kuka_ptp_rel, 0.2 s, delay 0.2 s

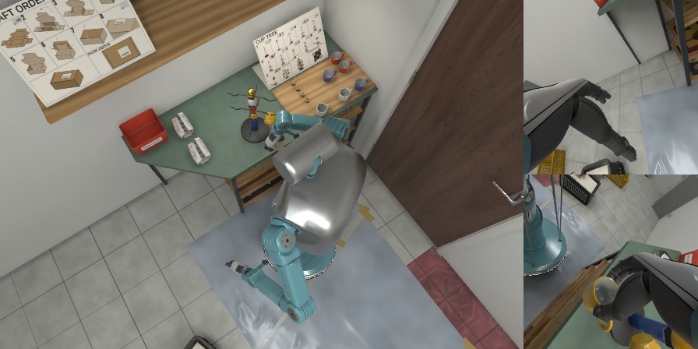R joints -3 34 -10 132 38 -95 -31, 299 -258 901, -8 -35 -93, 47 81 -34, 52, tips 15 12 124, 24 79 125, 6 78 125. L joints -46 33 1 108 6 -21 27, 189 360 734, 0 0 -100, -100 0 0, 96, tips 15 12 123, 21 -106 124, 4 -106 125. Torso joints 390. Base. Camera -56 476 2586, 19 -31 -93, -89 -46 -3

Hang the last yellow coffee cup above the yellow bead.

R: PTP_REL {A1 7.41, A2 -5.65, A3 -8.85, A4 -7.38, A5 -6.12, A6 -0.75, A7 -1.45}
R: GRIP(37.0)
